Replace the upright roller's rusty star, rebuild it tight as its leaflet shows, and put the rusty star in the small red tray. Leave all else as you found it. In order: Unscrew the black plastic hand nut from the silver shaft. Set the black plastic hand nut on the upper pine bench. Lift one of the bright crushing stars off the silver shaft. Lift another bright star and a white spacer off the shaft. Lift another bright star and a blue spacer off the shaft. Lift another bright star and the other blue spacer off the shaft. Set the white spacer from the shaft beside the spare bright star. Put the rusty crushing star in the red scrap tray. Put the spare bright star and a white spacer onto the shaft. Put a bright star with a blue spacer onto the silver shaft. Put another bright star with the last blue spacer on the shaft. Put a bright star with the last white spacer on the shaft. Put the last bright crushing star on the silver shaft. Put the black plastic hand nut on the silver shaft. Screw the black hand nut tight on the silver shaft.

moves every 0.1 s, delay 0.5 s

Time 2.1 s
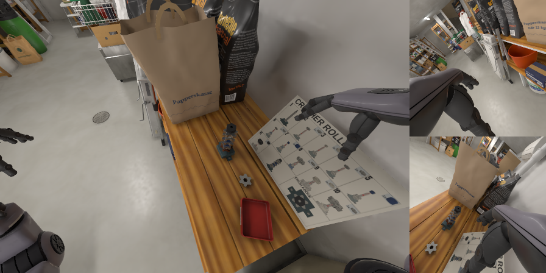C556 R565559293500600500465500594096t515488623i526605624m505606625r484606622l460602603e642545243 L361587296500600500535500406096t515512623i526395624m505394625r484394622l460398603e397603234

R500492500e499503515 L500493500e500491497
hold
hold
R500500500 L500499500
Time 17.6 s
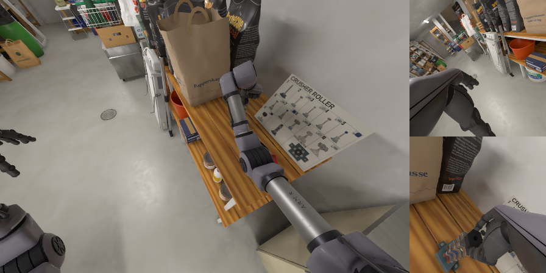C556 R553622384500600500569500572016t513525624i522568625m505544569r489540561l473538556e546612296 L364594289500600500538500408096t515512623i526395624m505394625r484394622l460398603e402610227

R502500501500476500500m500500497r500501498l500501498
R502500501500468500500
R502500501500464500500
R501500501500464500500t509540483m500501499r500501499l500501499
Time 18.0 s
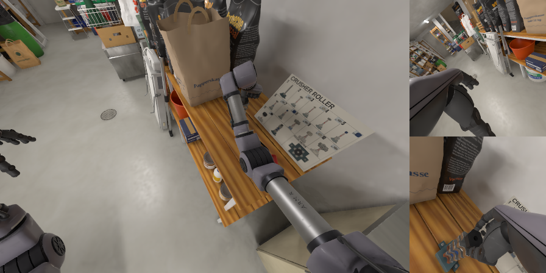C556 R553622385500600500566500575016t513525624i522568625m505544566r488541558l473538554e547613295 L364594289500600500538500408096t515512623i526395624m505394625r484394622l460398603e402610227

R501500502500464500500
R501500502500464500500
R501500502500464501500
R500500502500465501500
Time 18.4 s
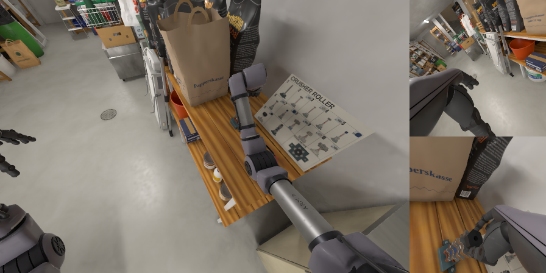C556 R553622385500600500529500596016t512525624i522568625m505544563r488542556l473539552e554618294 L364594289500600500538500408096t515512623i526395624m505394625r484394622l460398603e402610227

R500500501500464501500
R500500501500466501500
R500500501500471501500
R500500501501479500500t507531489i498470488
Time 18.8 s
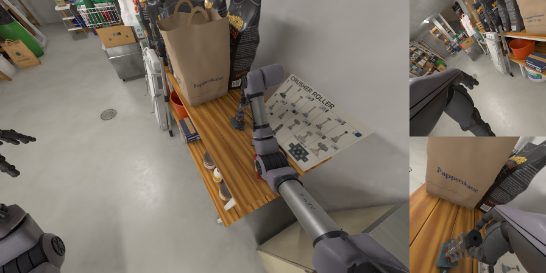C556 R553622386500600500477501597017t513525624i522568625m505545562r488543555l472540551e565617295 L364594289500600500538500408096t515512623i526395624m505394625r484394622l460398603e402610227

R500500501501489500500t502511497i499489497
Rt499500500i500501500
R500500500t499500500
Rt499500500i500501500
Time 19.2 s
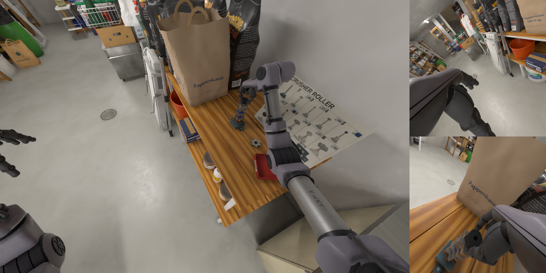C556 R553622386500600499435501576017t513525624i522568625m505545562r488543555l472540551e572611299 L364595289500600500538500408096t515512623i526395624m505394625r484394622l460398603e402610227

Rt500500499
Rt500498500i500502500
Rt501493500i501507500m500499503r500499503l500499502
Rt501490500i501510500m500499506r500499505l500499504
